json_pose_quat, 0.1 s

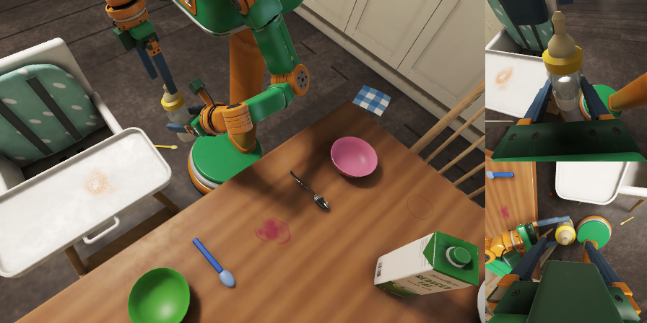R 280 144 207, -8 25 -96, 4 -97 -26, 80. L 270 172 89, 23 -76 -61, -96 -29 1, 54. Camera 445 625 690, -33 -37 -87, -79 61 4
{"right": {"position": [0.280, 0.144, 0.207], "rotation": [0.129, -0.991, -0.024, 0.038], "gripper": 0.080}, "left": {"position": [0.270, 0.172, 0.089], "rotation": [0.264, 0.723, -0.533, 0.350], "gripper": 0.054}}

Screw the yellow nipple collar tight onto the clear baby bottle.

{"right": {"position": [0.275, 0.151, 0.182], "rotation": [0.130, -0.990, -0.024, 0.039]}, "left": {"gripper": 0.044}}
